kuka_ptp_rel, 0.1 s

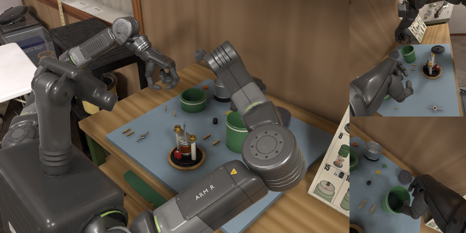R joints 133 25 -97 87 -96 81 -115, 600 -74 156, 0 0 -100, 100 -3 0, 12, tips 17 28 107, 17 67 108, 6 43 74, -10 40 66, -22 39 59. L joints 110 52 -65 97 118 -77 5, 488 146 170, -23 -28 -93, -62 78 -8, 4, tips 17 -33 107, 18 -61 108, 7 -43 74, -10 -40 66, -22 -39 60. Torso joints 148. Base. Camera -84 -587 745, 52 62 -59, 74 -67 -6

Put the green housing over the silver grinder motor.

R: PTP_REL {A1 -0.40, A2 -0.11, A3 -0.36, A4 0.32, A5 -0.45, A6 -0.19, A7 0.27}
R: GRIP(11.9)
L: PTP_REL {A1 0.99, A2 -0.39, A3 -0.21, A4 -3.14, A5 -0.42, A6 -3.22, A7 -5.15}
L: GRIP(4.4)
